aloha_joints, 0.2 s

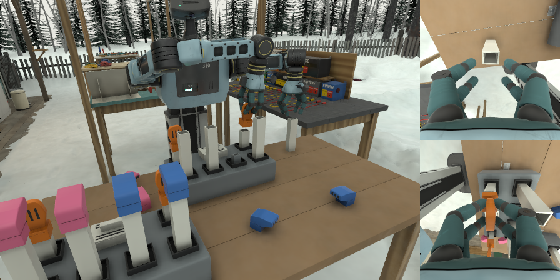R joints 108 -7 -91 75 -66 98 -97, 367 101 239, -13 -11 -99, 99 -1 -13, 7, tips 19 -11 130, 19 13 131, -19 12 131, -19 -12 130. L joints 105 99 -96 137 -85 98 -59, 314 349 178, 1 0 -100, -13 -99 0, 45, tips 19 31 131, 19 -31 131, -19 -30 131, -19 30 131. Torso joints 651. Base. Camera 1124 -362 505, -85 34 -40, 39 92 -4
[1.841, 1.720, -1.669, 2.387, -1.482, 1.712, -1.028, 0.41, 0.019, 0.031, 0.131, 0.019, -0.031, 0.131, -0.019, -0.030, 0.131, -0.019, 0.030, 0.131, 1.881, -0.118, -1.590, 1.317, -1.145, 1.715, -1.693, 0.07, 0.019, -0.011, 0.130, 0.019, 0.013, 0.131, -0.019, 0.012, 0.131, -0.019, -0.012, 0.130, 0.651, 0.000, 0.000, 0.000]

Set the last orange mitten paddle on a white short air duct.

[1.839, 1.721, -1.669, 2.388, -1.485, 1.711, -1.027, 0.41, 0.019, 0.031, 0.131, 0.019, -0.031, 0.131, -0.019, -0.030, 0.131, -0.019, 0.030, 0.131, 1.867, -0.124, -1.598, 1.319, -1.153, 1.703, -1.697, 0.00, 0.019, 0.009, 0.120, 0.019, -0.018, 0.113, -0.019, -0.018, 0.113, -0.019, 0.016, 0.114, 0.651, 0.000, 0.000, 0.000]
